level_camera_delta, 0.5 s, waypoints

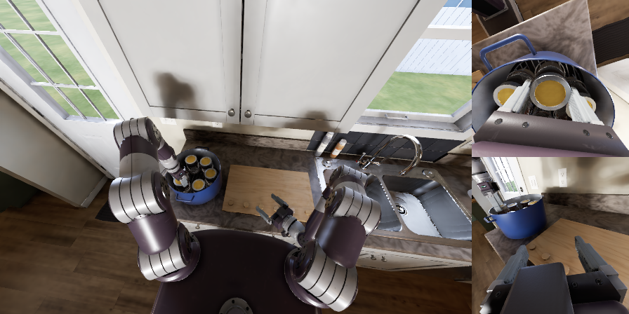R 148 740 302, -59 26 76, 79 0 61, 94. L -301 746 433, 0 100 1, -79 -1 62, 71. Base. Camera 906, 0 78 62, 100 0 0

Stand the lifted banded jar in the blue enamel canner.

R500500500500500500501 L500530499500500500480 B500500500
